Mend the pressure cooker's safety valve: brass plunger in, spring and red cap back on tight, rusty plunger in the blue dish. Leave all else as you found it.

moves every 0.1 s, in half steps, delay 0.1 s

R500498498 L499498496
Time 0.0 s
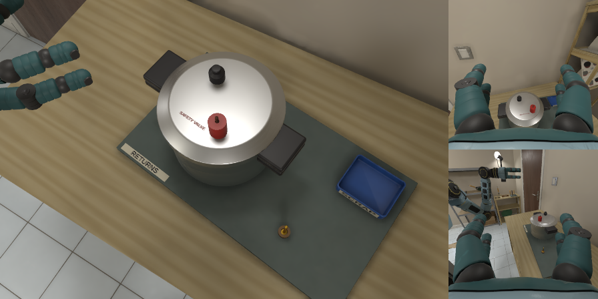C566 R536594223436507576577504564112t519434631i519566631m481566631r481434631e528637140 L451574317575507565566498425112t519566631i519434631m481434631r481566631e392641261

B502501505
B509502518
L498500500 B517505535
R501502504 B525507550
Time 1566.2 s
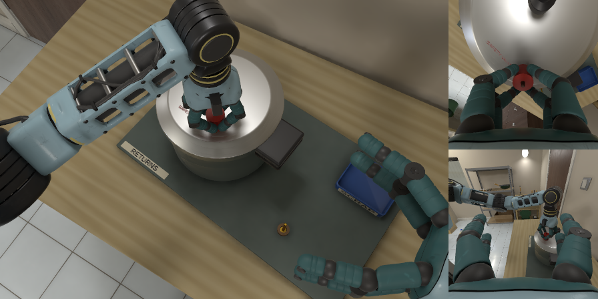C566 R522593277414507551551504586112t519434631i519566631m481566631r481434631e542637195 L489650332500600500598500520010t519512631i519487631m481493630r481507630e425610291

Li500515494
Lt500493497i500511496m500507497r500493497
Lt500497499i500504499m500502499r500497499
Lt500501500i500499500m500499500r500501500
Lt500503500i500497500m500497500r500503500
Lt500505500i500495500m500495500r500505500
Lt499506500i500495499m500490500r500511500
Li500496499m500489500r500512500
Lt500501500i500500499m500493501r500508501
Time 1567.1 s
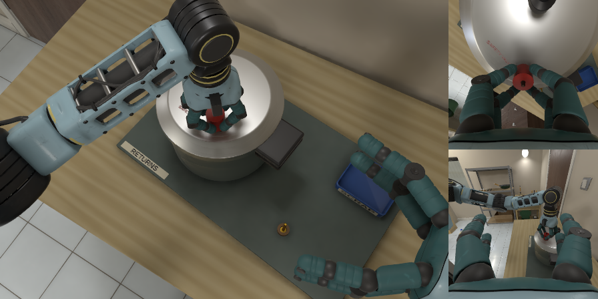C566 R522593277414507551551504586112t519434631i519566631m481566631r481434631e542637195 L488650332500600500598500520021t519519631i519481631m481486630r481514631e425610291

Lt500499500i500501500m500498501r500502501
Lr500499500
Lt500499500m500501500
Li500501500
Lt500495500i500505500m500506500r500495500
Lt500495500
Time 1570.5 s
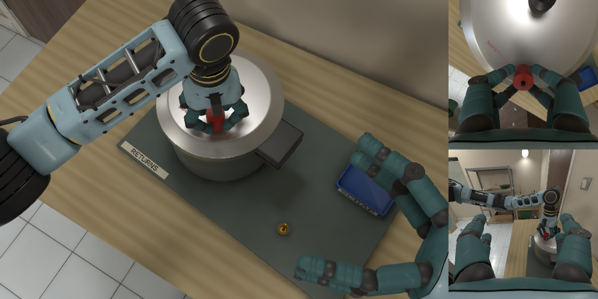C566 R522593277414507551551504586112t519434631i519566631m481566631r481434631e542637195 L488650332500600500598500520024t518519631i519479631m481481631r481519631e425610291

Lm500502500r500498500
hold
hold
Lt500495500i500505500m500504500r500496500
hold
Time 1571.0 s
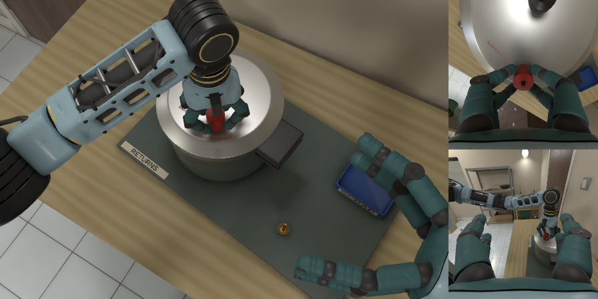C566 R522593277414507551551504586112t519434631i519566631m481566631r481434631e542637195 L488650332500600500598500520019t518518631i519482631m481482631r481518631e425610292

Lt500495500m500504500r500496500
Lt501500500i500499500m500504500r500496500
Lt500501500m500504501r500496501
Lm500504501r500496501
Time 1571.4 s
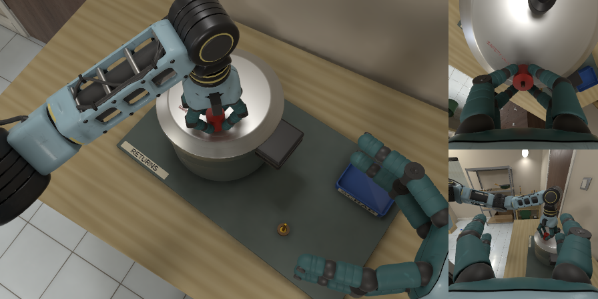C566 R522593277414507551551504586112t519434631i519566631m481566631r481434631e542637195 L488650332500600500598500520015t519515631i519484631m481487631r481513631e425610292

Lm500505500r500496500
Li500501500m500506500r500494500
Lm500501500r500494500
Lt500498499m500502499r500498499
Lt500494498i500508497m500509496r500493496
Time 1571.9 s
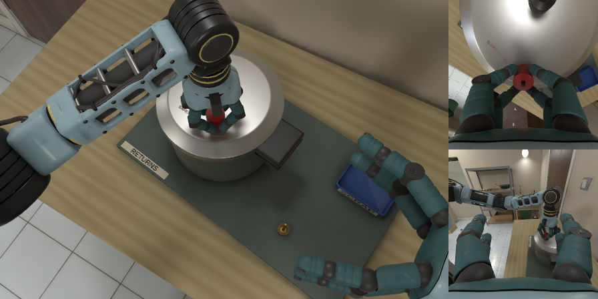C566 R522593277414507551551504586112t519434631i519566631m481566631r481434631e542637195 L489650332500600500598500520015t519515631i519484631m481490632r481508632e425610291

Lt500490496i500515494m500516492r500487493
Li500513495m500513494r500489494
hold
Li500512495m500507497r500492496
Lm500506497r500493497
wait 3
Lt500494498i500509496m500505498r500495497
Lt500498499i500503499m500502499r500498499
Lt500501500i500499500m500499500r500501500
Lt500503500i500497500m500497500r500503500
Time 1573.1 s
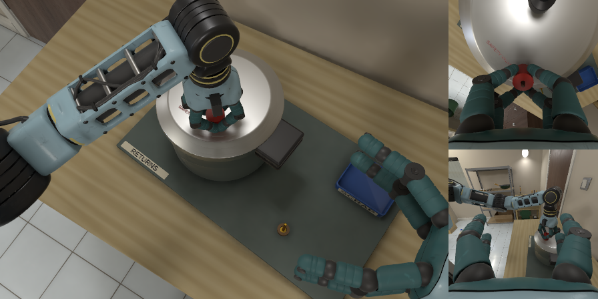C566 R522593277414507551551504586112t519434631i519566631m481566631r481434631e542637195 L489650332500600500598500520015t519515631i519484631m481494630r481506630e425611291

Lt500504500i500496500m500495500r500505500
Lm500496500r500504500
hold
Lt500499500i500501500m500498500r500502500
Li500502500m500498500
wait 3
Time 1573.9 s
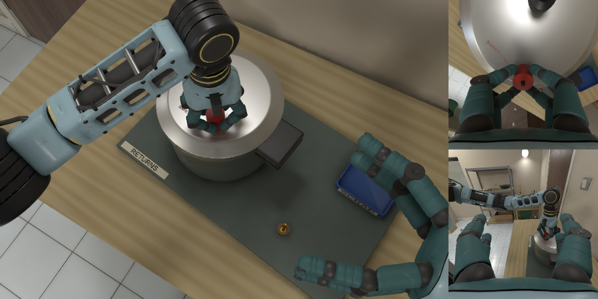C566 R522593277414507551551504586112t519434631i519566631m481566631r481434631e542637195 L489650332500600500598500520017t519516631i519483631m481490630r481510630e425610291

Lt499496501i500504501m500501502r500499502
Li500504500
Lt500496500i500505500m500502501r500498501
Lt500501499i500500499m500505500r500495500
Lt500497499i500502499m500502499r500498499
Lt500493498i500509497m500507497r500493497
Lt500489496i500515494m500511494r500489494
Lm500511494
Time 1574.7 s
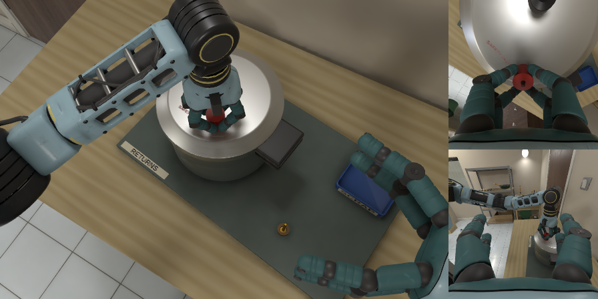C566 R522594277414507551551504586112t519434631i519566631m481566631r481434631e542637195 L489650332500600500598500520010t519512631i519486631m481494630r481506630e425610291

hold
Lm500509496r500492496
Li500514495r500493497
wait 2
Lt499490497i500515494r500492497
Lt499493497i500512495m500506497r500494497
Lt500497499i500504499m500502499r500498499
Lt500501500i500499500m500499500r500501500
Lt500503500i500497500m500497500r500503500
Lt500505500i500495500m500495500r500505500
hold
Lm500496500r500504500
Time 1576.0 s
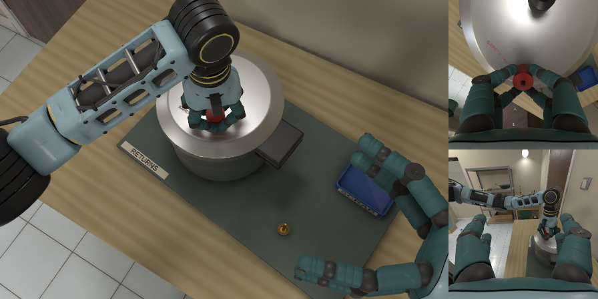C566 R522593277414507551551504586112t519434631i519566631m481566631r481434631e542637195 L489650332500600500598500520019t519517631i519482631m481492629r481508630e425610291

Lt500499500i500501500
Lm500498500r500502500
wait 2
Lr500499500
Lt499495500i500505500m500501502r500498501
hold
Lt500495500i500505500m500502501r500498501
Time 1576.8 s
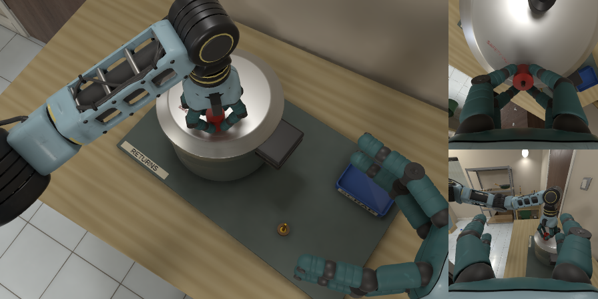C566 R522593277414507551551504586112t519434631i519566631m481566631r481434631e542637195 L489650332500600500598500520013t518514631i519485632m481489631r481510631e425610292

Lt500501500i500500499m500504501r500496501
Li500500499m500505500r500496500
Lm500506500r500495500
Lt500494498i500507498m500504498r500496498
Lt500490497i500514496m500510495r500490495
Lt500487495i500517493m500514492r500486492
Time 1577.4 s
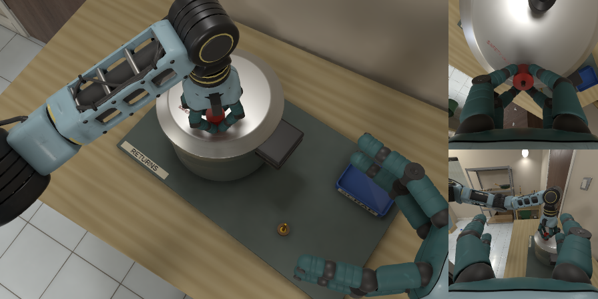C566 R522593277414507551551504586112t519434631i519566631m481566631r481434631e542637195 L488650332500600500598500520011t519513631i519486631m481493631r481507631e425610291

Lt500491497i500513495m500511494r500490495
Li500513495m500510495
Lm500506497r500494497
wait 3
Lt499493498i500510496m500504498r500495498
Lt500498499i500504499m500502499r500498499
Lt500501500i500499500m500499500r500501500
Lt500503500i500497500m500497500r500503500
Lt500505500i500495500m500495500r500505500
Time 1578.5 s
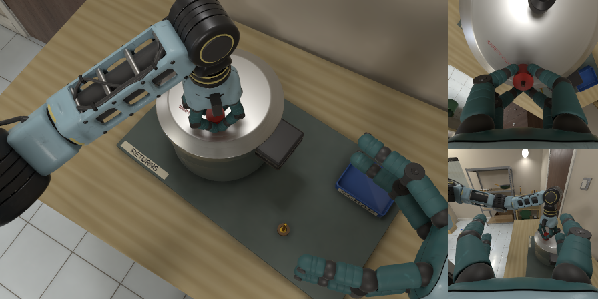C566 R522593277414507551551504586112t519434631i519566631m481566631r481434631e542637195 L489650332500600500598500520014t519515631i519484631m481494630r481506630e425610291

Lt500506500i500494500m500488501r500512501
Lm500486501r500514501
Lt499500500i500501500m500487501
Lm500496500r500504500
